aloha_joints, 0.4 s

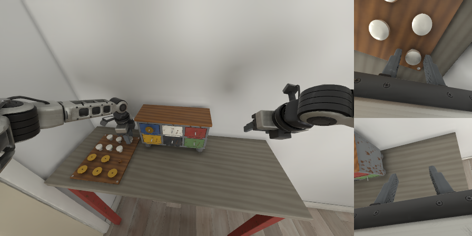R joints 120 56 -122 125 66 -62 -107, 472 -216 236, 56 2 -83, 5 -100 0, 62. L joints 81 45 -105 66 93 -67 -56, 527 340 36, 0 0 -100, 98 21 0, 44. Torso joints 482. Base. Camera 125 14 527, 78 12 -62, 16 -99 0
[1.411, 0.783, -1.838, 1.152, 1.620, -1.176, -0.983, 0.40, 2.101, 0.986, -2.136, 2.188, 1.151, -1.077, -1.867, 0.57, 0.482, 0.000, 0.000, 0.000]

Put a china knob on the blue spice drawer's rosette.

[1.406, 0.781, -1.837, 1.147, 1.619, -1.172, -0.984, 0.19, 2.101, 0.986, -2.136, 2.188, 1.151, -1.077, -1.867, 0.57, 0.481, 0.000, 0.000, 0.000]
